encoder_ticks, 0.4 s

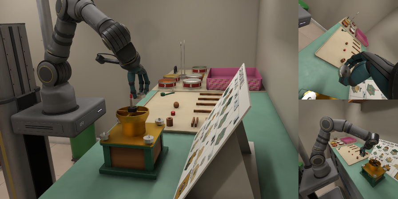R joints 3 23 -32 95 47 84 -122, 441 -99 979, 0 0 -100, 28 96 0, 34, tips 12 16 104, 21 62 106, 5 63 106. Torso joints 512. Base. Camera 710 -876 1203, -28 92 -29, 96 27 -6
2084,2309,1683,3126,2584,2999,666,34,12,16,104,21,62,106,5,63,106,512,0,0,2048

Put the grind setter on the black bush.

2235,2419,1664,2859,2629,3157,736,19,13,26,103,20,56,105,5,57,104,512,0,0,2048
